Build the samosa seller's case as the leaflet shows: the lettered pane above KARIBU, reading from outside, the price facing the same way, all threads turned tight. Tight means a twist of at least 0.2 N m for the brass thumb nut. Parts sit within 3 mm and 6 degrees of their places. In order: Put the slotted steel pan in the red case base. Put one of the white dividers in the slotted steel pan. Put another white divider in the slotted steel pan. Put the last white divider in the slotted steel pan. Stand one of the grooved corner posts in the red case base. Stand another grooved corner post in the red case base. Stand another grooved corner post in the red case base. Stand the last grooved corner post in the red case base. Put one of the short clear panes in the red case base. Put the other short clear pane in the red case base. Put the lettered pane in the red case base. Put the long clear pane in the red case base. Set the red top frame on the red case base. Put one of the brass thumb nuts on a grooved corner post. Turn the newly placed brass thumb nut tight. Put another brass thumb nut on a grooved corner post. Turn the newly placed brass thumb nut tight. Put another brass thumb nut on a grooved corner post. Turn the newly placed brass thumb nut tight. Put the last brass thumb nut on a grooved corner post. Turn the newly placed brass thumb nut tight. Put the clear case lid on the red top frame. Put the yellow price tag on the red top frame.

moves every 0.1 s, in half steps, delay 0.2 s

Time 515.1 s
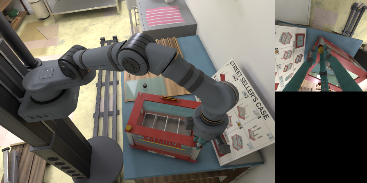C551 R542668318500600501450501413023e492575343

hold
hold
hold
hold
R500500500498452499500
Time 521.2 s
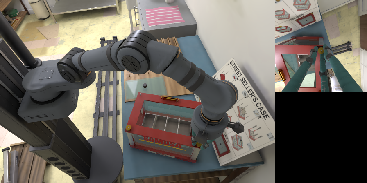C551 R542668318500600499536499407023e492572341

R500500500499620502500
R496500502502578501500
hold
hold
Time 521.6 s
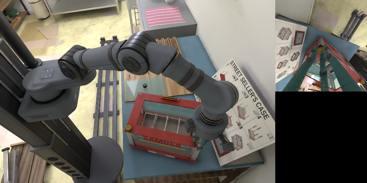C551 R542668318500600500456500410023e492575343

hold
hold
hold
hold
R499498504
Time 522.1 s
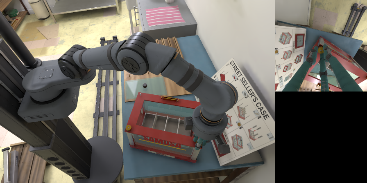C551 R542668318500600500450500413022e492575343

hold
hold
R497498503502502501514
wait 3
R501500498
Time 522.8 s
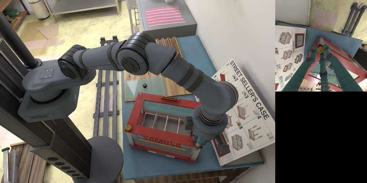C551 R542668319500600501450501414029e492575343

hold
R501486498
R500460500
R499428502498498499500
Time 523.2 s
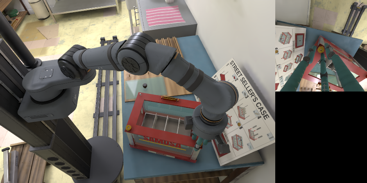C551 R542667319500600501450500414036e492575343

R498404506500496500500
R493400523500486500500
R488418548500470500500
R483452572500456503500
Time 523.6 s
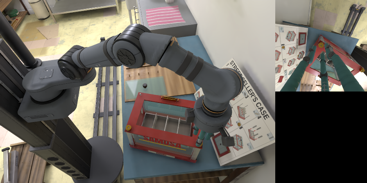C551 R541654319501600500451500413036e489568344

R480490588500448503500
R479516592502446501500
R477528591500444500500
R477532591500444500500
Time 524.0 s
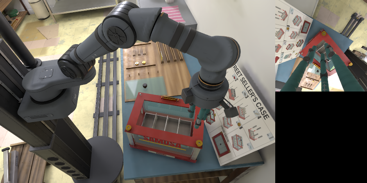C551 R538643333500600500478500402036e484558354

R476532593500444500500
R476532593500444500500
R476532593502444501500
R475532591502444501500
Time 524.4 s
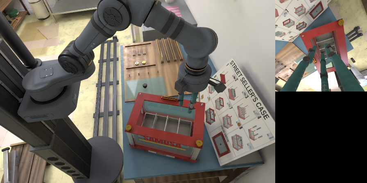C551 R533650355501600500525500403036e480553370

R475530591500444500500
R474530591500444500500
R472530592500444500500
R470532590500444500500
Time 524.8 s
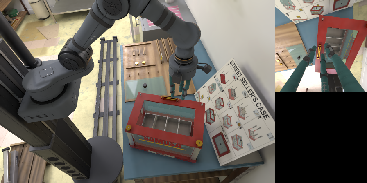C551 R528656372500600500559500419036e478552379

R470532590500446500500
R467532590502446501500
R466530589502444501500
R464530588500444500500
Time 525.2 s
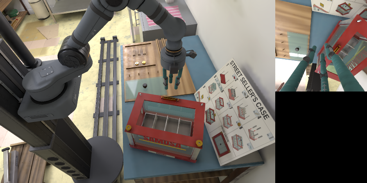C551 R522663392500600500586500450036e476552391

R464532588500446500500
R463532589503446500500
R461530588503446500500
R460530587500446500500
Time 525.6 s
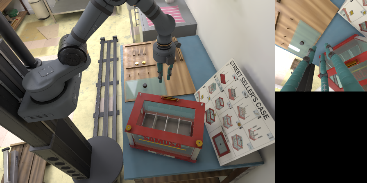C551 R515670412500600499599500489036e475554403

R460530587500446500500
R459532588502446501500
R457530587503446500500
R456530586501446498500
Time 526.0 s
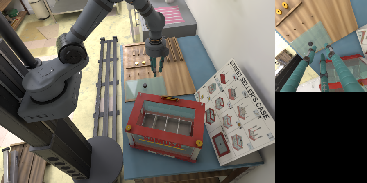C551 R506677431500600499595500530036e472557416

R454530584501446498500
R454530584502446501500
R454530584502448501500
R454530584502448501500
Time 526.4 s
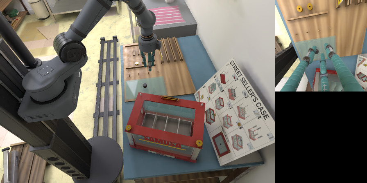C551 R495684452500600500572500569036e467564433

R454530584501446498500
R453530586501446498500
R453530586502448501500
R458528580502452501500
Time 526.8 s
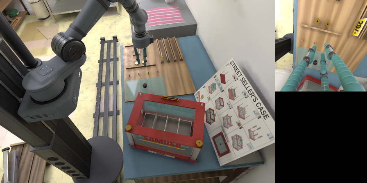C551 R487690468500600499544501590036e462569443

R464526567503458500500
R474526549503468500500
R485532530503482500500
R494528513500492500500
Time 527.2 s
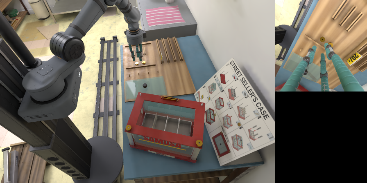C551 R477697486500600500506500600036e454580455

R499514504
hold
hold
hold
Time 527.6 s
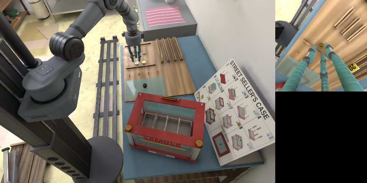C551 R475701489500600499500501600036e454584456

hold
hold
hold
hold
R501500498
